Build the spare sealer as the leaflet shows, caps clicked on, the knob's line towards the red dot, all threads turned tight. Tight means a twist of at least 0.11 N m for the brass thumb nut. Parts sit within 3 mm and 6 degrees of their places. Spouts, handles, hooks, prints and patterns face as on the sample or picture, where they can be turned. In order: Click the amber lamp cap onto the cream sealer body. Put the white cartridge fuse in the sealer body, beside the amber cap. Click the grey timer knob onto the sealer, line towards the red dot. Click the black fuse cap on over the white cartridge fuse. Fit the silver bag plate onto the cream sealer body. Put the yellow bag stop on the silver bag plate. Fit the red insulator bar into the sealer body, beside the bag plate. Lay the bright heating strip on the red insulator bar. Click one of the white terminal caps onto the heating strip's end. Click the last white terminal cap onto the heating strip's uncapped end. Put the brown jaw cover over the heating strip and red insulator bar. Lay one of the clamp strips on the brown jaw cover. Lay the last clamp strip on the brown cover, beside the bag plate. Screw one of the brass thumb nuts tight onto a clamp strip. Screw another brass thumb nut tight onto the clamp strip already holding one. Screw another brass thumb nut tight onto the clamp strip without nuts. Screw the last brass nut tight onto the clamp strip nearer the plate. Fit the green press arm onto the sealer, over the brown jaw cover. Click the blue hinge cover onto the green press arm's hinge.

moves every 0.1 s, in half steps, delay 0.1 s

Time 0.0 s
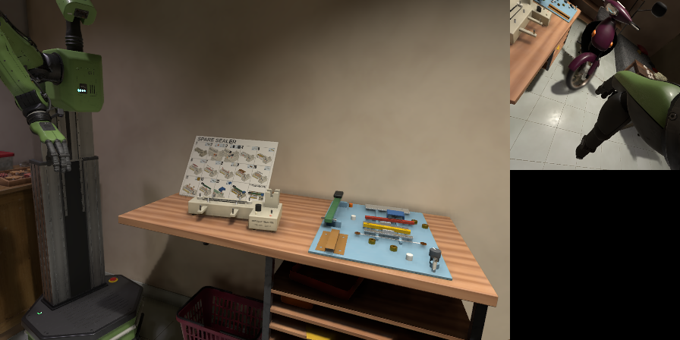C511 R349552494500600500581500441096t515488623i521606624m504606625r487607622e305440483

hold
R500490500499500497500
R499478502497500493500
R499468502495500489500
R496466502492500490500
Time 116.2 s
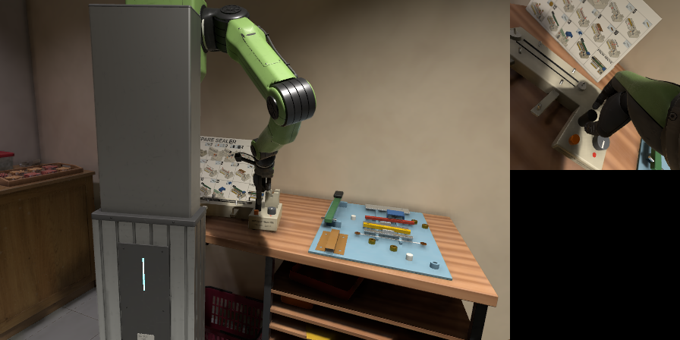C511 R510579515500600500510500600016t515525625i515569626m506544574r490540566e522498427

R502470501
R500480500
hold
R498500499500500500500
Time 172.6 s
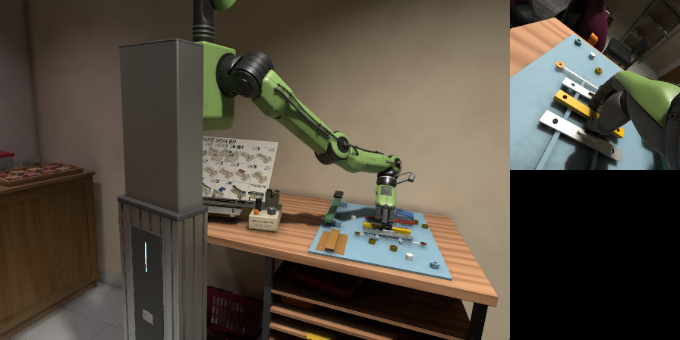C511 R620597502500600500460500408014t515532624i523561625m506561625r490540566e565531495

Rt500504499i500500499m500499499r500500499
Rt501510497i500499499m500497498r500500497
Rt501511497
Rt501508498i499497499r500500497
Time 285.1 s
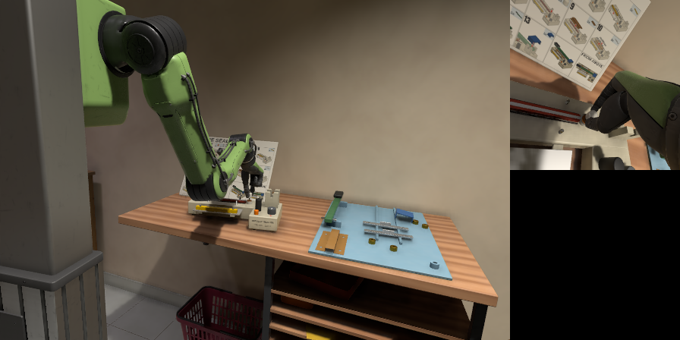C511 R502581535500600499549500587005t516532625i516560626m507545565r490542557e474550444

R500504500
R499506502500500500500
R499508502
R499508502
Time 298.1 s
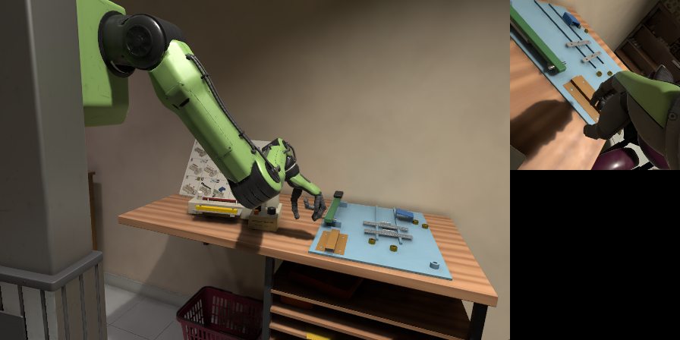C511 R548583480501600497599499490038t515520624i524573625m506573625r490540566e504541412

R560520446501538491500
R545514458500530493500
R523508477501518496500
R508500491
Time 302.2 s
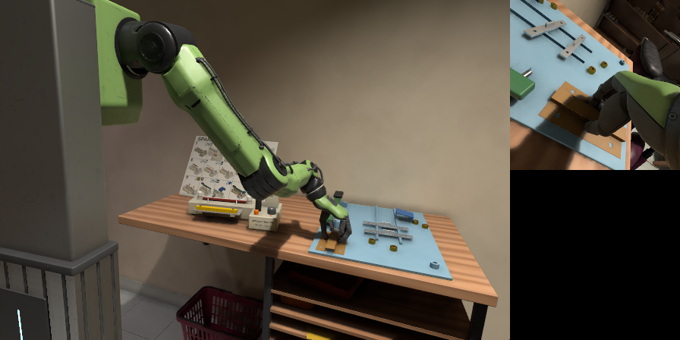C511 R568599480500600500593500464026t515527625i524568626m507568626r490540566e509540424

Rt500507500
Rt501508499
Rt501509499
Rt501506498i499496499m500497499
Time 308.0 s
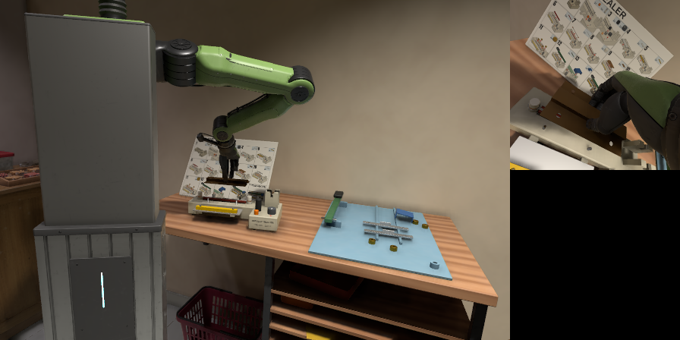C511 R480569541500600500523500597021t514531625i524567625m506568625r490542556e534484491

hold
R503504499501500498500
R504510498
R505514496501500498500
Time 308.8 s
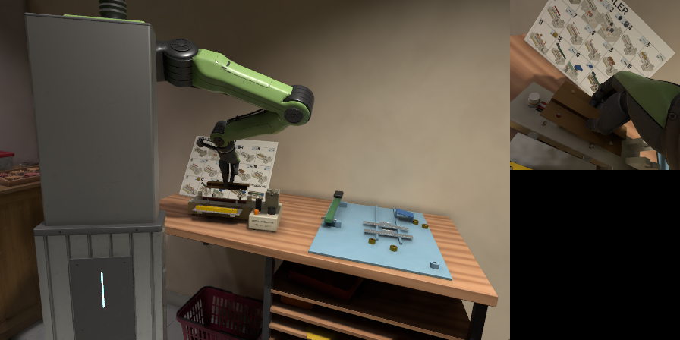C511 R480573539502600502523498597021t514531625i524567625m506568625r490542556e532499475

R487526498
R487530498500498500500
R490532501
R494530501499500502500
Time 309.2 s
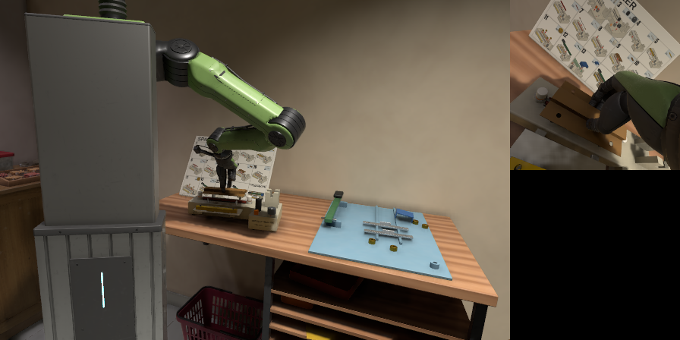C511 R477579539502600501522498598021t514531625i524567625m506568625r490542556e523515462

R497524501
R500512500
R500504500
hold
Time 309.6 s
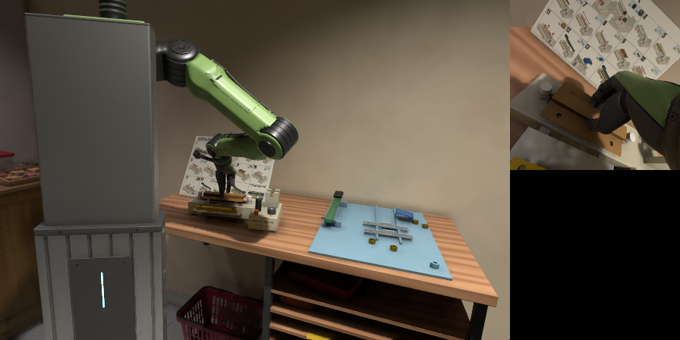C511 R477583539501600501522499598021t514531625i524567625m506568625r490542556e518521458

hold
R500500500500498500500
R500502500
R502506501
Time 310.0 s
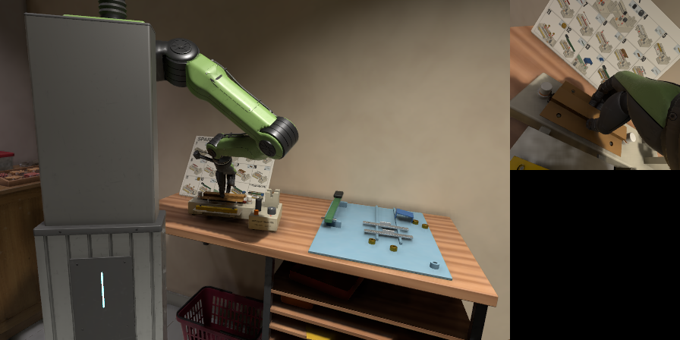C511 R477583539501600501521499598021t514531625i524567625m506568625r490542556e518521458

R500510500
R500510500
R500512500
R499512502
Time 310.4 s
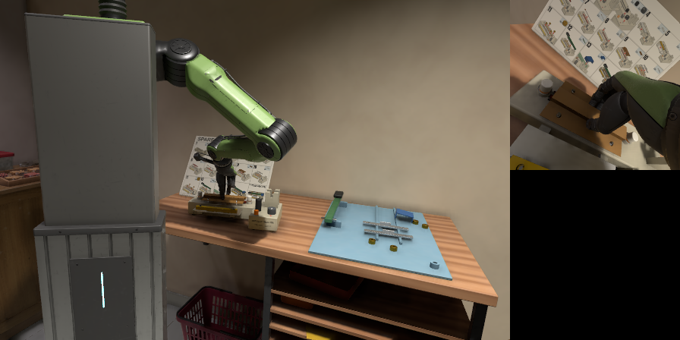C511 R477585539501600501521499598021t514531625i524567625m506568625r490542556e517522457

R500510500
R498506499
hold
R500500500500500500500
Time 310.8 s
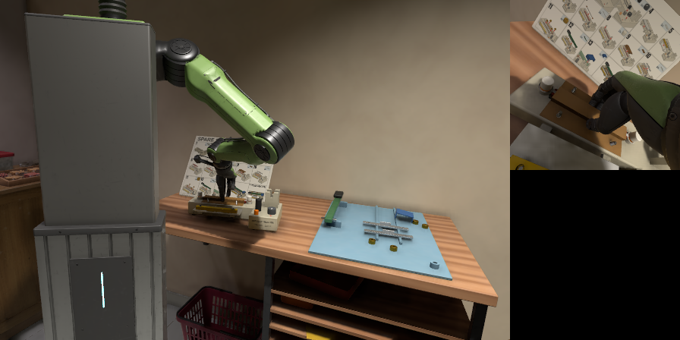C511 R477587539501600500521499598021t514531625i524567625m506568625r490542556e515524456

hold
Rt501511497i499494499m500494498r500501500
Rt500504499i500498499m500498499
Rt500499500i500501500m500501500r500499500
Rt500498500i500502500m500502500r500499500
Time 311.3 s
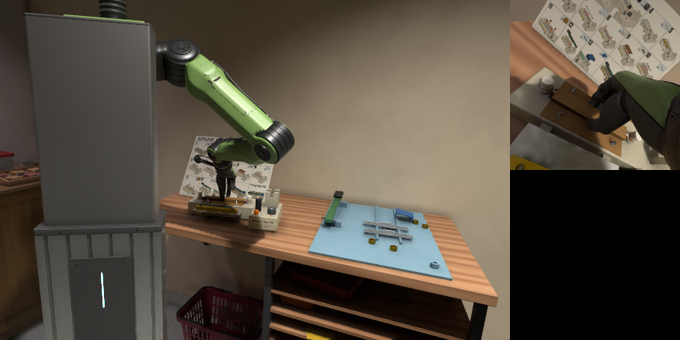C511 R477587539501600500521500598022t514531625i524568625m506568625r490543556e515524456

Rt500497500i500503500m500503500
Rt500496500i500504500m500504500
Ri500502500m500502500
Ri500499500m500499500
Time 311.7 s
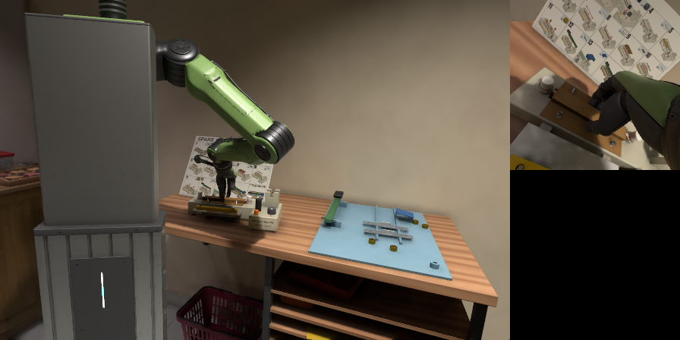C511 R477587539501600500521499598030t514527625i524572625m506572625r490542556e515524456

hold
Rt500497500r500500502
Rt501497500r500499505
Rr500498506
Rr500499506
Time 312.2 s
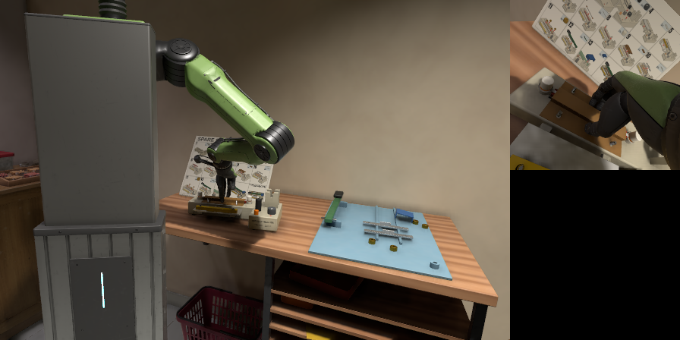C511 R477587539501600500521499598032t514523625i524570625m506571625r490541559e515524456

R500496500t501506499i500497500m500496500r500500506
R500478500i500496500m500495500r500500504
R503460499503500499500t500506500i500496500m500495500
R506448502t500504500i499496500m500495500
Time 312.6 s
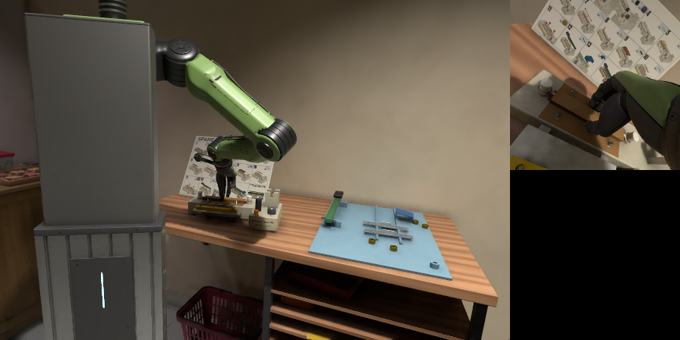C511 R477584539501600501521499598024t515528624i524567625m506567625r490540566e517522457

R511444505502498501500t500499500i499500500m500499500
R509448508501496503500t500504499i499498500m500497499r500500499
R502456511498496503500t500501500i500498500m500499500r500500499
R498464511t500503499m500498499
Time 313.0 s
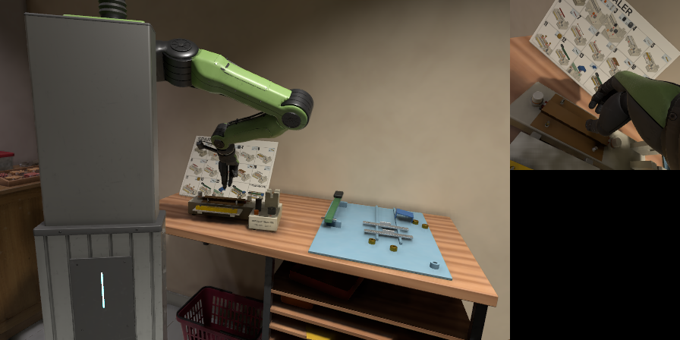C511 R479573540500600502519498598018t515531624i523565625m506563625r490540566e531502472

R495470511496500499500t501508498i500496499m500495499r500501498
R495476508t500501500i500499500m500499500r500500501
R495484508497500498500t500504499i500498499m500498499r500500499
Rt499495502i500501501m500503501r500500501
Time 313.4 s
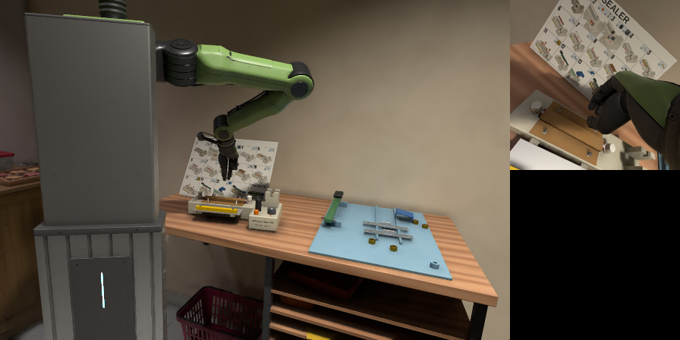C511 R478567542499600500519500598011t516535623i523561625m506560625r490540565e534481496

Rm500502501r500500501
hold
Rt500499500
B499500499
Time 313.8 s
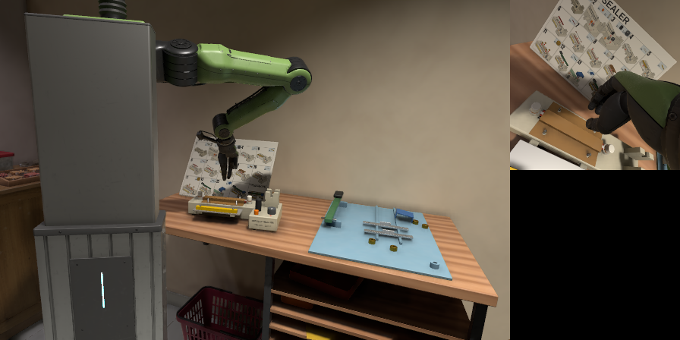C511 R478567543500600499519501598016t515531625i523562626m506562625r490540566e533476502

B492500492
R498498499 B478500480
B462501469
R502496487 B450501464
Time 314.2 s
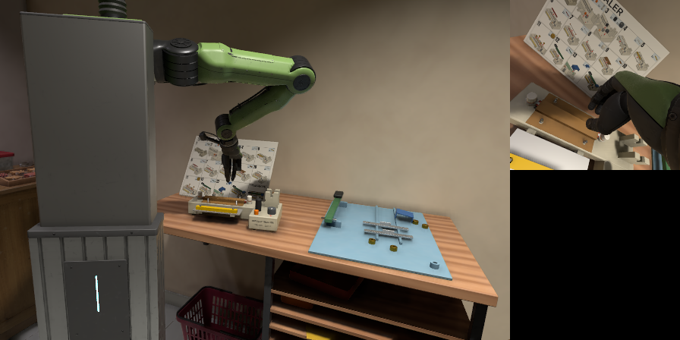C511 R484567535500600499524501597016t515532624i523562626m506562625r490540566e535476494

B443501458
R499498497 B442501456
B446501457
B457500464
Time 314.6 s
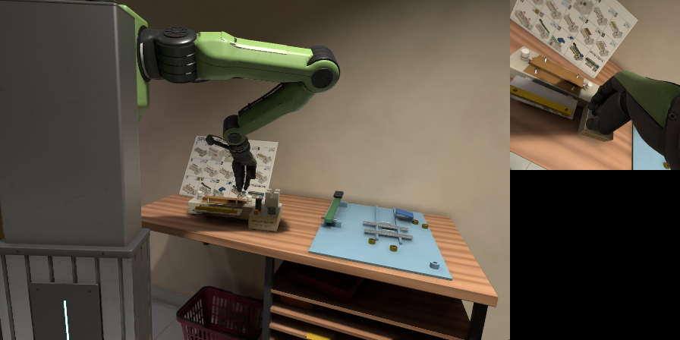C511 R496567499500600500537500593016t515532624i523562626m506562625r490540566e541477454

B471499476
B487499489
R498502511 B504499489
B520498475
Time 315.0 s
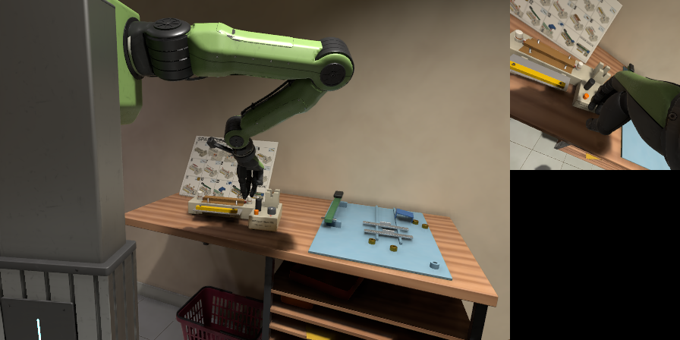C511 R500567483500600500543500590016t515531624i523562626m506562625r490540566e542477430

B534497453
R502502501 B544496437
B549496432
B549496434
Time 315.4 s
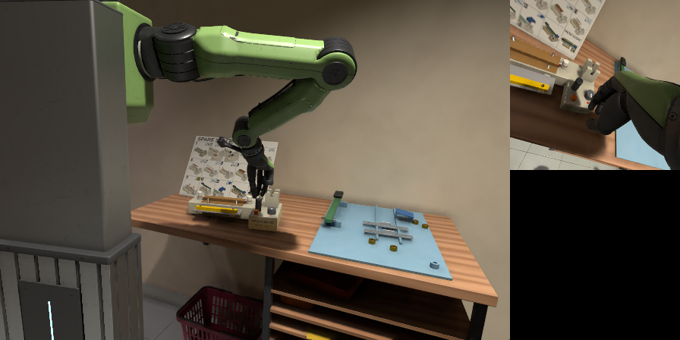C511 R510567486500600499554500584016t515531624i523562626m506562625r490540566e545476429

B543496443
B533497457
B520498477
B510498496
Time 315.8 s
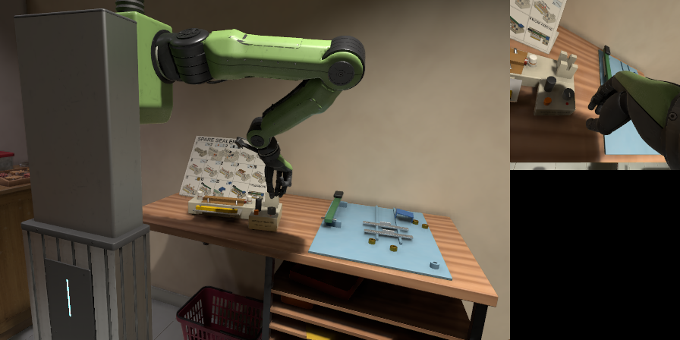C511 R522567487500600499567501574016t515531624i523562626m506562625r490540566e548476424

B513498507
B526499514
B541499523
R505504515 B553500531
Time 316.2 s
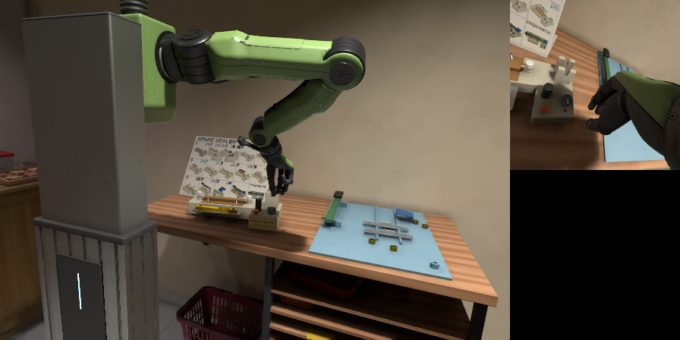C511 R524566494500600500566500575016t515531624i523562626m506562625r490540566e550477430

B560501535
B563501537
B560501534
B553501531
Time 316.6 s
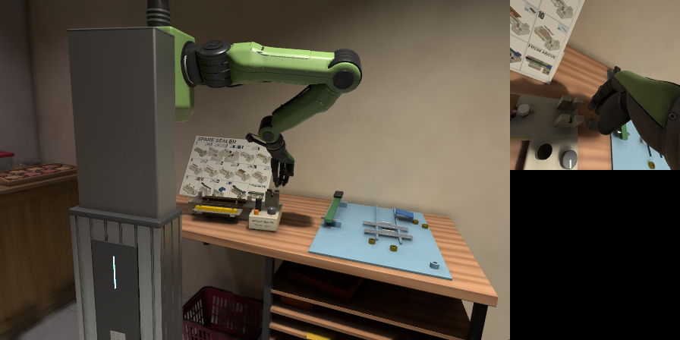C511 R529567528500600499559501580016t515531624i523562626m506562625r490540566e559476463

B542501527
B529501520
B513501512
R498498492
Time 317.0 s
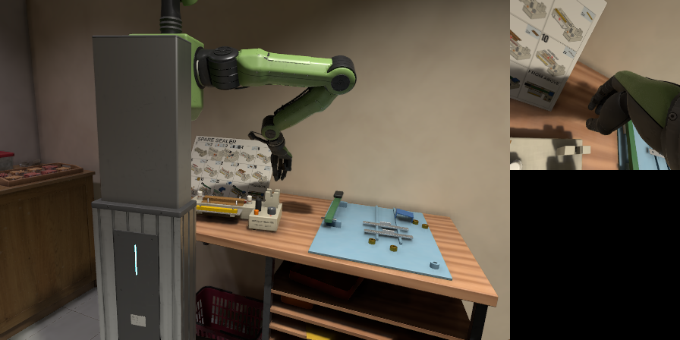C511 R529567549500600499554501584016t515531624i523562626m506562625r490540566e564476490

hold
R499498494
hold
hold
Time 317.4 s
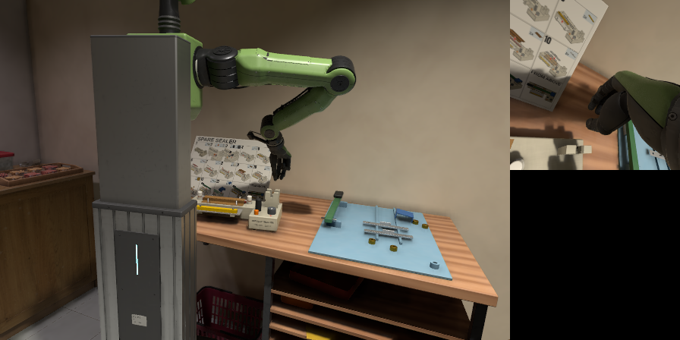C511 R529567548500600500554500584016t515531624i523562626m506562625r490540566e564476491

hold
hold
hold
hold
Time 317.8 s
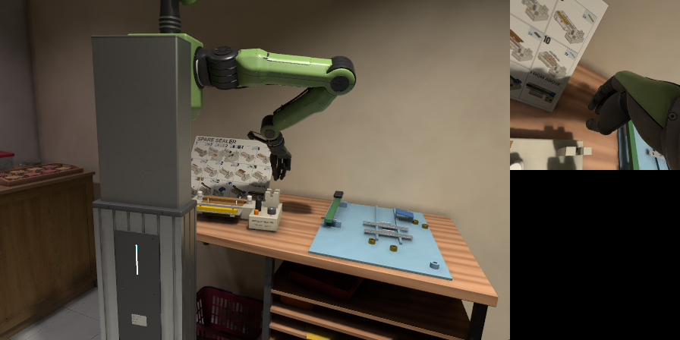C511 R529567548500600499554501584016t515531624i523562626m506562625r490540566e564476490

hold
R519512508 B500500500
R541524515499498497500
R567536522501498496500
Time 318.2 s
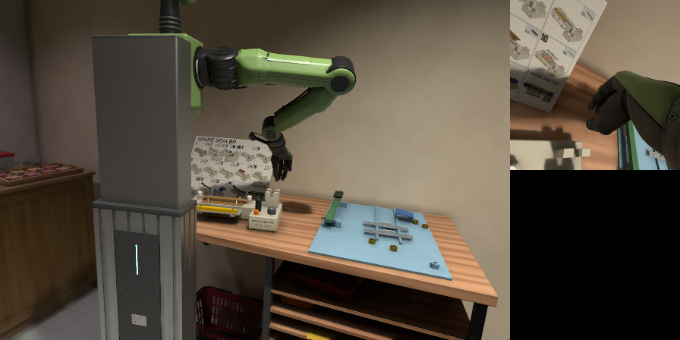C511 R531569549500600499554500584016t515531624i523562626m506562625r490540566e564476490

R585542527501496496500
R598542529501496496500
R602536526499494497500
R606530524501494498500
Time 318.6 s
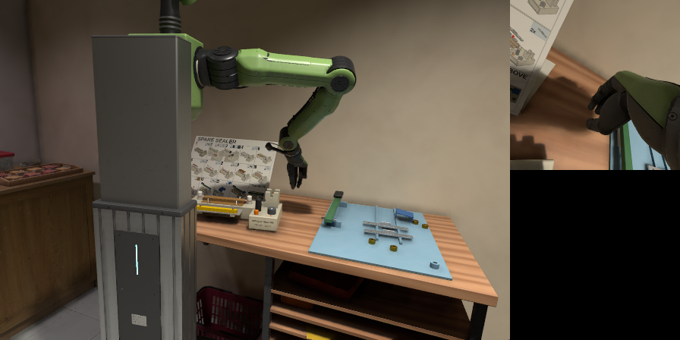C511 R549577554503600499552499585016t515531624i523562626m506562625r490540566e564476490

R608524521502494501500
R611516513501492503500
R613510503501492503500
R613506488499492504500
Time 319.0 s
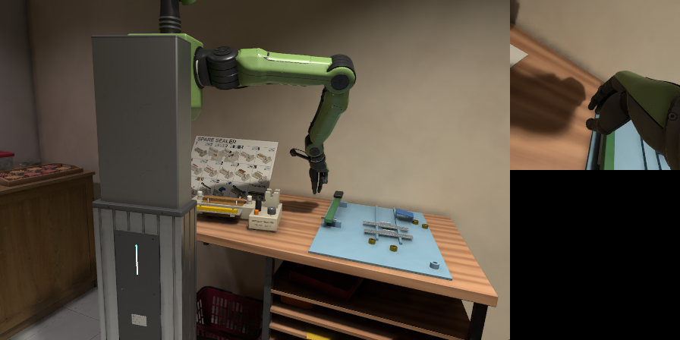C511 R572582558502600500547499588016t515531624i523562626m506562625r490540566e564475492

R609502473501492506500
R603500455500490507500
R598496442500490507500
R589492430498492506500
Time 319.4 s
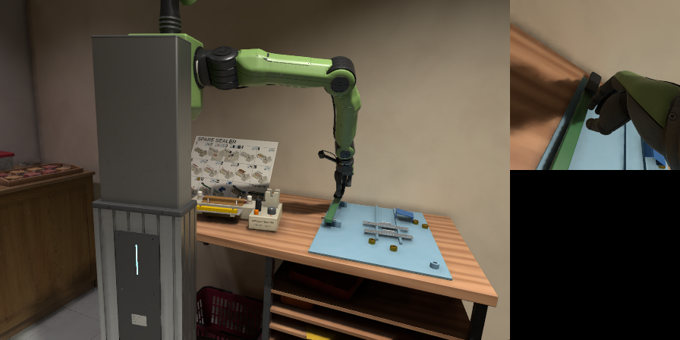C511 R594582551497600500541501591016t515531624i523562626m506562625r490540566e564477490

R582488422499492504500
R574484417499494504500
R570476415499494502500
R567470412
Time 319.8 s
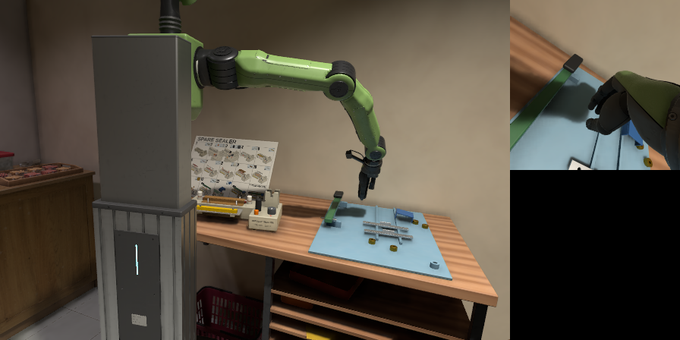C511 R611579535494600499536503593016t515531624i523562626m506562625r490540566e563480485

R562466414501496498500
R555462416502496497500
R548462424501498496500
R537468436501500496500
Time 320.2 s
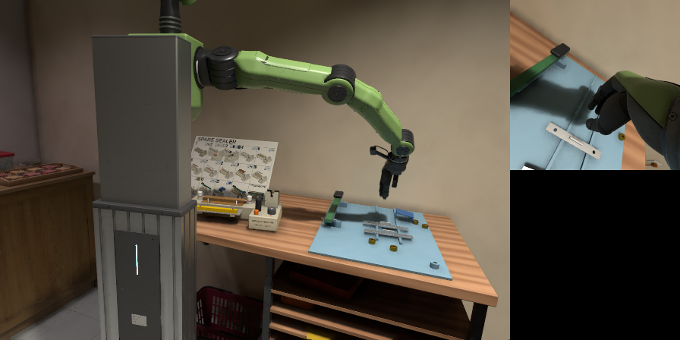C511 R623572517495600500534502594016t515531624i523562626m506562625r490540566e562483480

R525478452501500496500
R511488472
hold
hold
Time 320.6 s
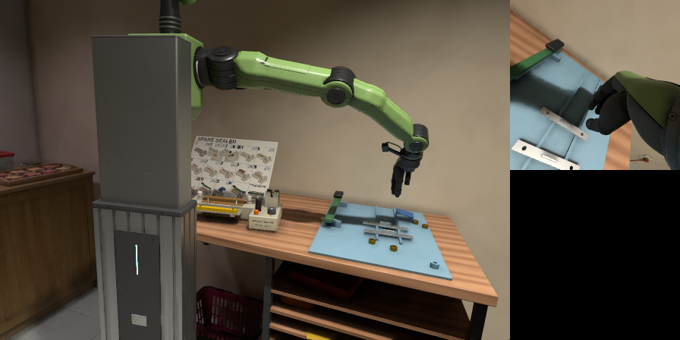C511 R628568508497600501533500594016t515531624i523562626m506562625r490540566e561485478

hold
hold
R500500500
R500510500e500510500
R500526500e500526500
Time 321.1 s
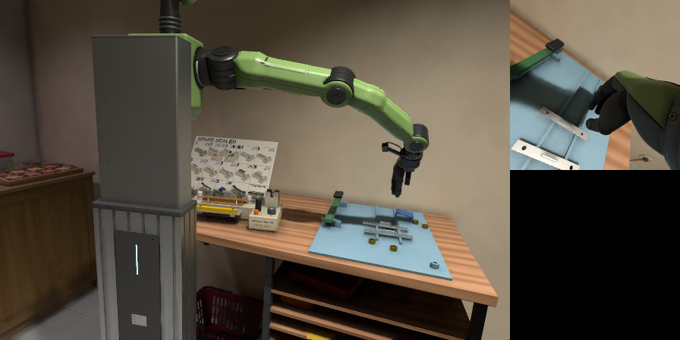C511 R628568508498600500534501594016t515531624i523562626m506562625r490540566e561485478

R500542500e500540500
R502552501e498548499
R502556501e499550497
R500552500e498548499
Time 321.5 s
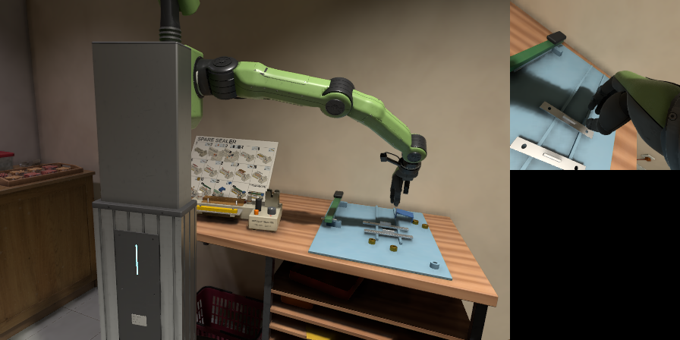C511 R628577508498600500534501594016t515531624i523562626m506562625r490540566e561493478

R500540500e501544503
R502524501e501530503
hold
hold
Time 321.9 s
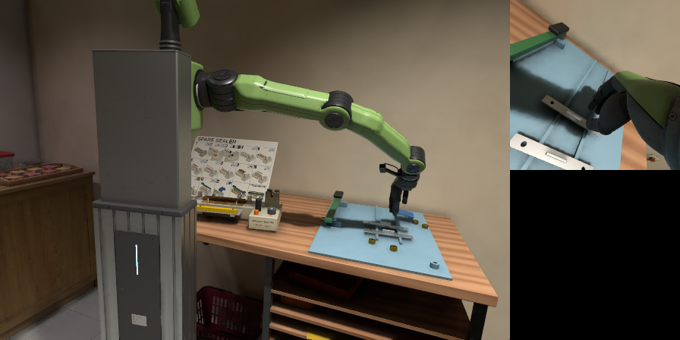C511 R628585508497600500534501594016t515531624i523562626m506562625r490540566e561502478

hold
hold
hold
R490514508499502502500
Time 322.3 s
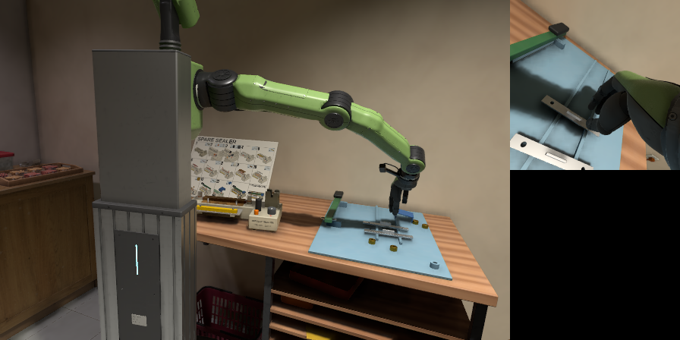C511 R628584508498600500534501594016t515531624i523562626m506562625r490540566e561502478

R480528516499504504500
R476538518499506502500
R478542515499506497500
R486538507500504493500
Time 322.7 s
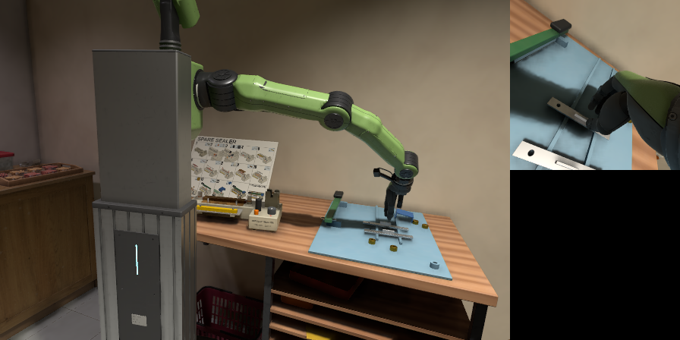C511 R624590511496600500537502593016t515531624i523562626m506562625r490540566e561502478

R493530503501502491500
R497516501500500493500
hold
hold
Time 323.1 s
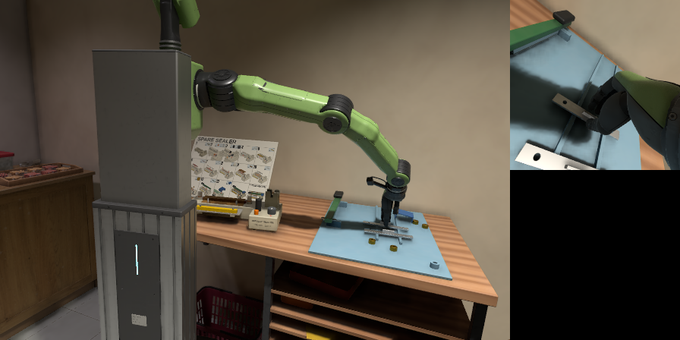C511 R623596512501600500538500593016t515531624i523562626m506562625r490540566e560504476

hold
Rt500505500i500494500m500495500
hold
Rt500505500i500494500m500495500
Rt500504500i500493500m500495500
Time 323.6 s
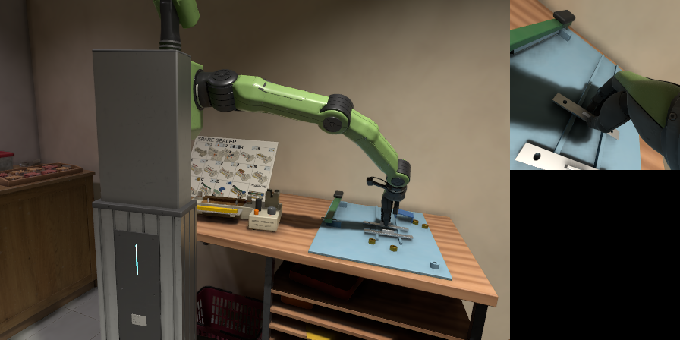C511 R623596512501600500538500593007t515536624i523557626m506558625r490540566e560504476

Rt500504500i500494500m500495500
Rt500504500i500495499m500494500
Rt500503499m500499499
Rt501508497i499495498m500498498r500500498
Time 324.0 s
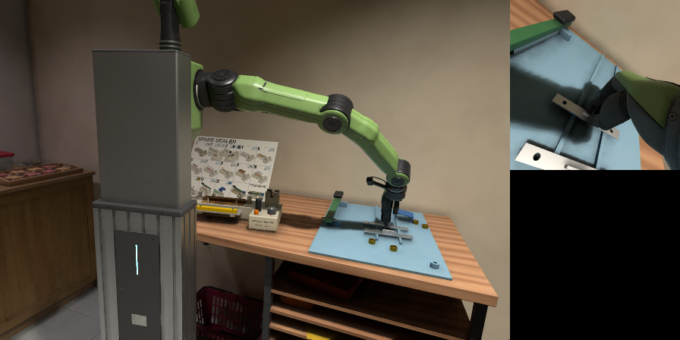C511 R623596512501600500538500593001t515537625i524553626m506553626r490540566e560504476

R500500500t501513495i498494497m499497497r500500497
Rm499496497
Rt502512496i498493498m499494498r500500497
R500486500499500504500r500500497
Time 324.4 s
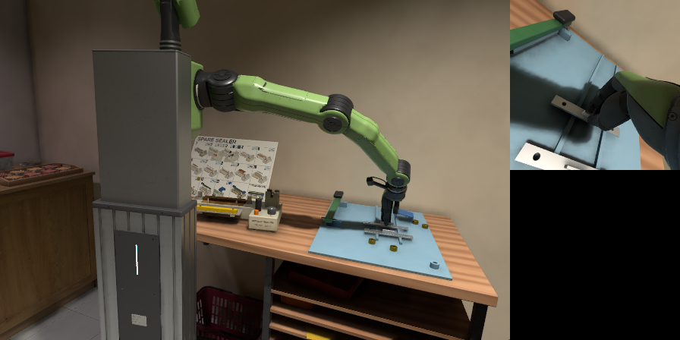C511 R623596512501600500538500593000t514539624i524553626m506554625r490540563e560504476

R502464501501496513500
R503444502502488516500r500500497
R502428501504476512500
R500428500504472508500
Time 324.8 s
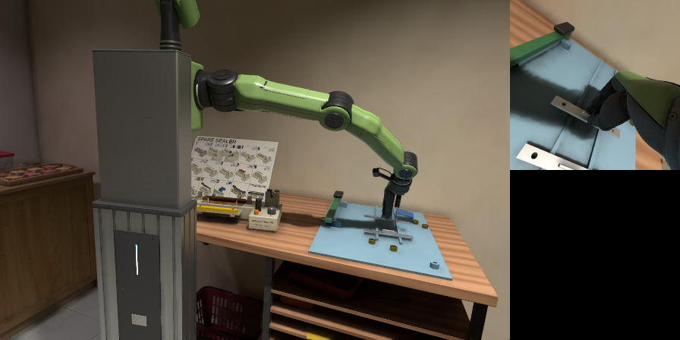C511 R624588512494600500532502595000t515538624i524552626m506553626r490540560e561502478

R498438499505474503500m500495497r500501498
R497460498502482501500
R498480499500490500500
Rr500501498
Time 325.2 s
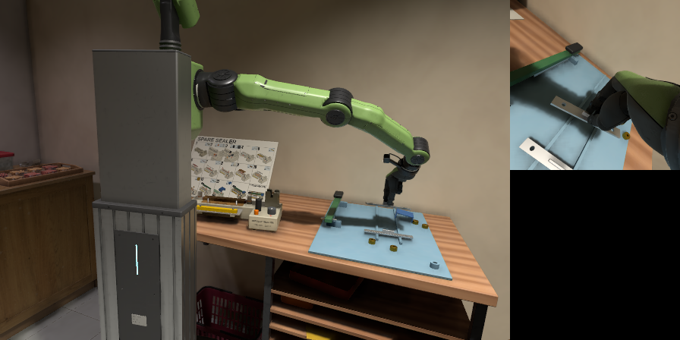C511 R623577512491600502516500599000t515538624i524552626m506554625r490541557e562499481

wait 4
R497500501
hold
hold
hold
